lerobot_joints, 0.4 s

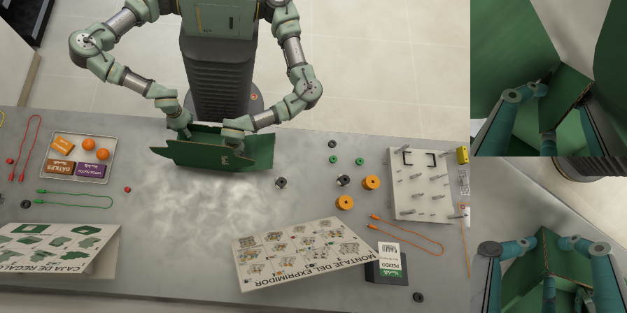R joints 108 31 -119 113 113 -66 1, 462 -108 37, 6 16 -99, -8 98 15, 29, tips 0 -27 143, 20 11 142, -14 10 141. L joints 87 23 -92 88 109 -99 -94, 570 88 21, 16 -1 -99, 97 -17 16, 0, tips 0 6 146, 9 -4 144, -5 -2 145. Torso joints 330. Base. Camera 912 103 1149, -30 0 -95, -7 100 2
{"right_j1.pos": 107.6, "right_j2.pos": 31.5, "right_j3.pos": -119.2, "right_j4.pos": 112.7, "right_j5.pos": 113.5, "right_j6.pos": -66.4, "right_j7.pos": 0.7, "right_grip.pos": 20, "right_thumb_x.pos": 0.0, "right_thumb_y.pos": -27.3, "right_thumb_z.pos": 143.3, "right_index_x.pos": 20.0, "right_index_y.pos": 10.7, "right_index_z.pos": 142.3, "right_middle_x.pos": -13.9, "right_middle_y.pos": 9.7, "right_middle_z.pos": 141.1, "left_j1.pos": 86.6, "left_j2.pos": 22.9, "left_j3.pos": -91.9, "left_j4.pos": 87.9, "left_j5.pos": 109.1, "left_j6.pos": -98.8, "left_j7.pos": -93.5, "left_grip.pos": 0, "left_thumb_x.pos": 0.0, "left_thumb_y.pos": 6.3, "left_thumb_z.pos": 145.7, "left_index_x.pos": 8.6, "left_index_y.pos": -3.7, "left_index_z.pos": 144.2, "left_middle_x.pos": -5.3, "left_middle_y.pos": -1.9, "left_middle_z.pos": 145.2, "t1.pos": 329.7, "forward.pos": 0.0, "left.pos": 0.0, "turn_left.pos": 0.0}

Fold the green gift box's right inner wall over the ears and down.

{"right_j1.pos": 108.6, "right_j2.pos": 27.8, "right_j3.pos": -122.0, "right_j4.pos": 115.8, "right_j5.pos": 108.0, "right_j6.pos": -70.0, "right_j7.pos": 2.5, "right_grip.pos": 6, "right_thumb_x.pos": 0.0, "right_thumb_y.pos": -4.3, "right_thumb_z.pos": 135.3, "right_index_x.pos": 0.1, "right_index_y.pos": -6.2, "right_index_z.pos": 131.9, "right_middle_x.pos": -3.7, "right_middle_y.pos": -0.9, "right_middle_z.pos": 135.7, "left_j1.pos": 85.7, "left_j2.pos": 22.4, "left_j3.pos": -92.0, "left_j4.pos": 86.1, "left_j5.pos": 109.8, "left_j6.pos": -98.7, "left_j7.pos": -94.7, "left_grip.pos": 18, "left_thumb_x.pos": 0.0, "left_thumb_y.pos": -15.9, "left_thumb_z.pos": 131.0, "left_index_x.pos": -18.4, "left_index_y.pos": 11.1, "left_index_z.pos": 124.4, "left_middle_x.pos": 21.0, "left_middle_y.pos": 12.1, "left_middle_z.pos": 122.7, "t1.pos": 329.1, "forward.pos": 0.1, "left.pos": 0.1, "turn_left.pos": 0.0}
